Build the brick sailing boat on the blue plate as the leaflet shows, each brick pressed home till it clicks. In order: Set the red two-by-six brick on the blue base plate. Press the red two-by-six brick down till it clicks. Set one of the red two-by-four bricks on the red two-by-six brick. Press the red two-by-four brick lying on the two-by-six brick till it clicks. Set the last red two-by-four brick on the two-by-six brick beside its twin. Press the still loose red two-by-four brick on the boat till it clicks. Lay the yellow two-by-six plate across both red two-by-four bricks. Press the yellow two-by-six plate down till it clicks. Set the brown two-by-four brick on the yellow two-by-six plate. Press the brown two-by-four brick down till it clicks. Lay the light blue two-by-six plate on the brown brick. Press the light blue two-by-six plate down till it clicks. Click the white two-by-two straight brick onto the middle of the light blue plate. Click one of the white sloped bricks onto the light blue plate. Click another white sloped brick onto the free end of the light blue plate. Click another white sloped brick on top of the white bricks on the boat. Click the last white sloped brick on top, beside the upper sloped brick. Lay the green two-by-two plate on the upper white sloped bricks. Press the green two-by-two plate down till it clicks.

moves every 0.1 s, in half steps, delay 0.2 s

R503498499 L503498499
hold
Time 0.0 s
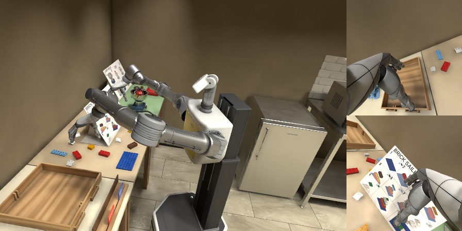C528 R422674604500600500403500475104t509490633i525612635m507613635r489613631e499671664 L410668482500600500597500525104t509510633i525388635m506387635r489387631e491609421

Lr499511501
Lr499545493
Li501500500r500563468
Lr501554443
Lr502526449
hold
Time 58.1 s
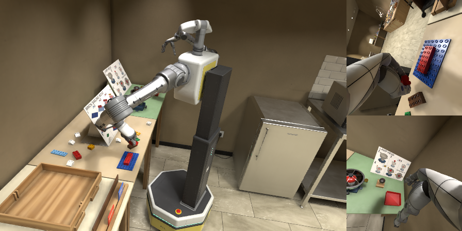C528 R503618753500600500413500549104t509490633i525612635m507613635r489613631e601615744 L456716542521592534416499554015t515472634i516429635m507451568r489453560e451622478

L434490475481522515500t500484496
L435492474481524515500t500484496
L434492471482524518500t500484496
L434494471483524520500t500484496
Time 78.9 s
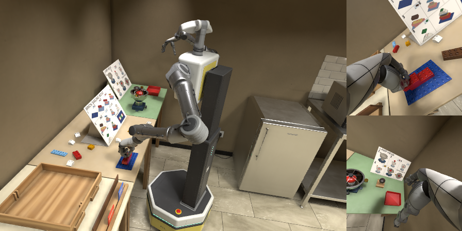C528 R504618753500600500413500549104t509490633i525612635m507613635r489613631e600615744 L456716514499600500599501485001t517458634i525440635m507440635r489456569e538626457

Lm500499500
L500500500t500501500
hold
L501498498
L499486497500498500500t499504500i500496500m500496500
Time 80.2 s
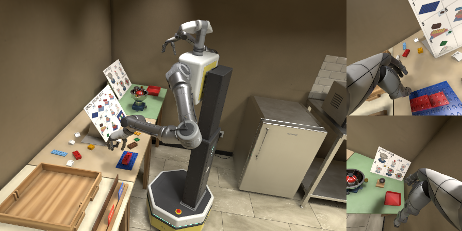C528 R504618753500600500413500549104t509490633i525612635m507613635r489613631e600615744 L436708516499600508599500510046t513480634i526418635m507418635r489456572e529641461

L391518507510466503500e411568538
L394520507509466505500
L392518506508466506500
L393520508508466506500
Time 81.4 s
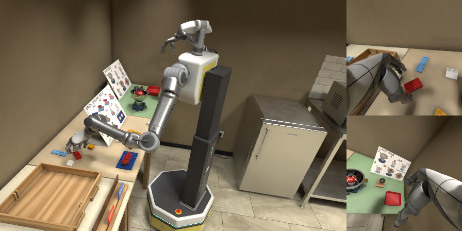C528 R503618753500600500413500549104t509490633i525612635m507613635r489613631e601615744 L380718520482596521575499566068t512491634i526407635m507407635r489456572e489672487

hold
L495518506t500497500i500501500m500501500e483488494
L488538514498502499500t501494500i500504500m500504500e470478489
L492548512t501491501i500508500m500508500e471476487
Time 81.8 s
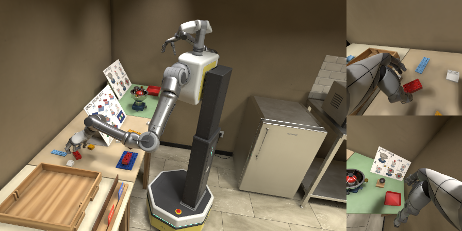C528 R504618753500600500413500549104t509490633i525612635m507613635r489613631e601615744 L380719521481596521574500567068t512491634i526407635m507407635r489456572e488672488

L499546502t502490501i500510500m500510500e480478487
L504538497t502489500i500511500m500511500e484482487
L504528497t502490500i500511500m500511500e487486491
L503516499t502490500i500511500m500511500e491492495
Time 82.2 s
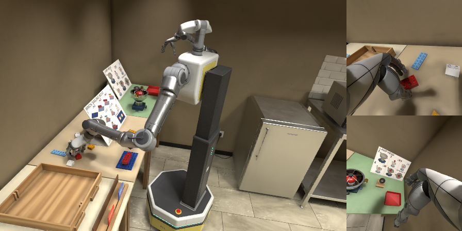C528 R503618753500600500413500549104t509490633i525612635m507613635r489613631e601615744 L378729522482596520575500566046t514480634i526418635m507418635r489456572e483667485

Lt501491500i500511500m500511500
Lt501495500i500505500m500505500
Lt500495499i499503499m500502499
Lt502480494i498509497m500508496r500500497
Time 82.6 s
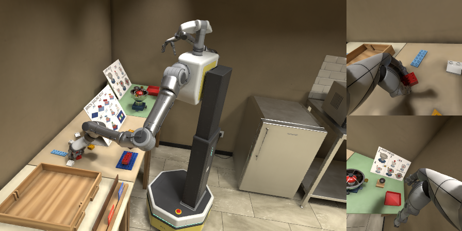C528 R504618753500600500413500549104t509490633i525612635m507613635r489613631e601615744 L379731522482596520575501566028t515473635i526428636m507428636r489456572e482666484

Lt504467487i498516494m499515493
Lt504463485i498519494m499517493r500500497
Lt503470489i498516495m499515495r500500497
Lt502475492i498515496m499513496r500500497
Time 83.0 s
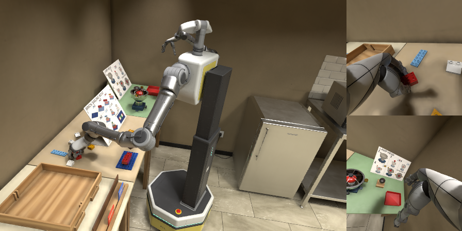C528 R504618753500600500413500549104t509490633i525612635m507613635r489613631e601615744 L379731522482596520575500566026t515470634i526428635m507428635r489456569e482666484

Lt502475492r500500497
L501496498t502474491r500500497
L504480500500502500500t502474491r500499497
L511460501502504501500t502474491i498514496r500499497
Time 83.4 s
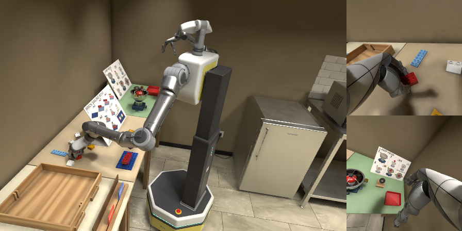C528 R504618753500600500413500549104t509490633i525612635m507613635r489613631e601615744 L379731522482596520575500566026t515470634i526428636m506428635r489456566e482666484

L530448502502512501500t502474491r500499497
L553448502500522500500t502473490i498515495m500514494
L578456506500528500500t503469489i498517495m500515494r500499498e550456445
L597466509501530498500t503466487i497519494m499517493e564456445
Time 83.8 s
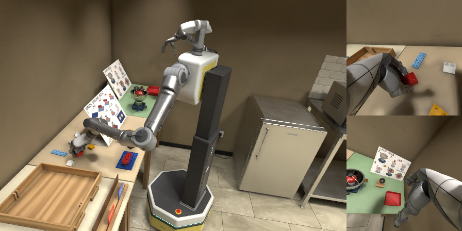C528 R503618753500600500413500549104t509490633i525612635m507613635r489613631e601615744 L383723523483596521579501562026t515470634i526428636m506428635r489455562e483662480

R503498499 L609474510501532498500t504464485i497520493m499518492r499499499e570450446
L613476512501532498500t504464485e567442447
L615480511501532498500t503464485i498519493e567438451
L613480512503532499500t503464485e565436457
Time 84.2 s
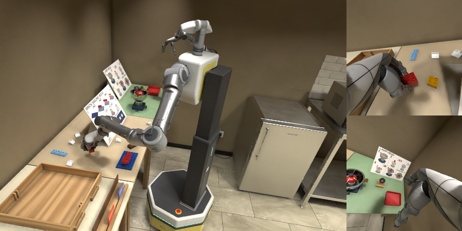C528 R504618753500600500413500549104t509490633i525612635m507613635r489613631e601615744 L405716525488596524591501541025t515470634i526429636m507429635r489454560e499650466

L613480512503534499500t503465486m499517493e563430460
L613480512503534499500t503466486i497518494
L614480510501532498500t503466486
L614482510501532498500t503467487i497517494m498516493e563436478
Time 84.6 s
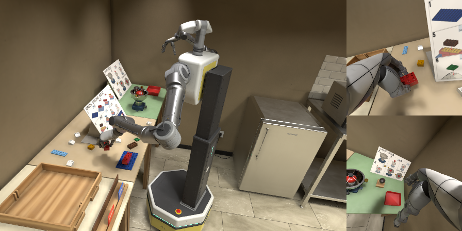C528 R504618753500600500413500549104t509490633i525612635m507613635r489613631e600615744 L426712528494596526598500522025t515470634i526429635m508429635r488454560e510640460

L611494511501534498500t503467487e579460491
L600508510503532499500t503467488e583480500
L571532507503526499500t503467487e559504507
L539554502500518500500t503466486i498518494e519516507
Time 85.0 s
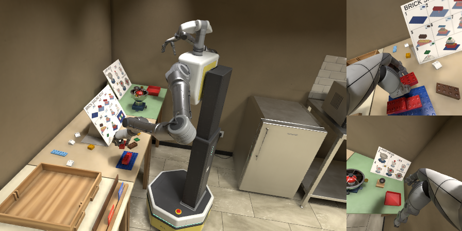C528 R504618753500600500413500549104t509490633i525612635m507613635r489613631e600615744 L451710531501596527600500497025t515470634i525429635m506429635r488454560e529627456

L516556499t503466486e497520505
L505544498t503466486e495520506
L501524498t503466486e498512504
Lt502473491i498515496m500513495r500499500e499504502
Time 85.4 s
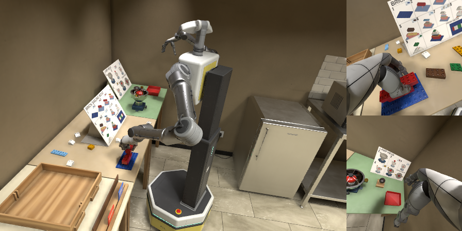C528 R504618753500600500413500549104t509490633i525612635m507613635r489613631e600615744 L456721531503596527599500489025t515470634i525429635m506429635r488454560e531632457

Lt501476492i499513496m500512496
Lt501476492
L501500498t501476492
L500504496503502499500t501476492
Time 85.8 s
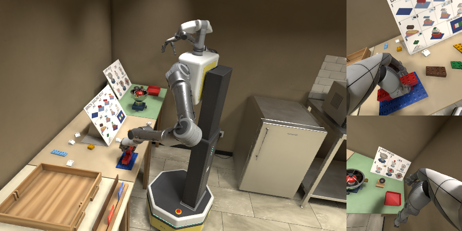C528 R504618753500600500413500549104t509490633i525612635m507613635r489613631e600615744 L456722531503596527599500489026t515470634i526429636m507428635r488453560e531632458

L500510491t501475492m499512495
L500508491t501474492
L501506494t501474492
L501504498t501474491
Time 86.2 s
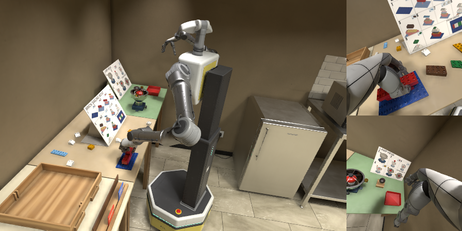C528 R504618753500600500413500549104t509490633i525612635m507613635r489613631e600615744 L456723531504596528599499488026t515471634i526429635m507428635r488453560e529631457

L500506500t501473491
Lt501473491
Lt502471490i497514496m500513495
Lt502468488i497516495m500514494
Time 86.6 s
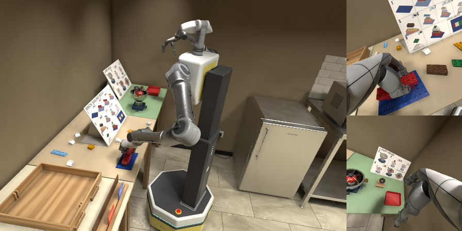C528 R504618753500600500413500549104t509490633i525612635m507613635r489613631e600615744 L456724530504596528599500488026t515471634i526429635m507429635r488453560e529632457

Lt503464486i497518494m499516493
Lt503463485m499517493
L501498498t503463485
L501494498t503466487i498517495m499515494
Lt502469489i498515495m499514495
L501498498500498500500t501474491i498513496m499512496
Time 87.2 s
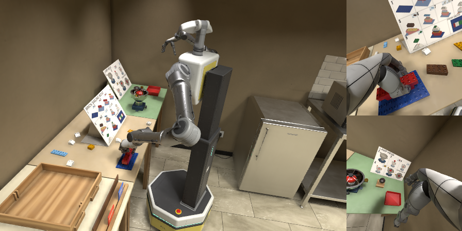C528 R504618753500600500413500549104t509490633i525612635m507613635r489613631e600615744 L456724530504596528599500488025t515471634i526429635m508429635r488453560e529631457

L501502498t501474491
L501504498t501475491
Lt501475492
L501502498t501474491
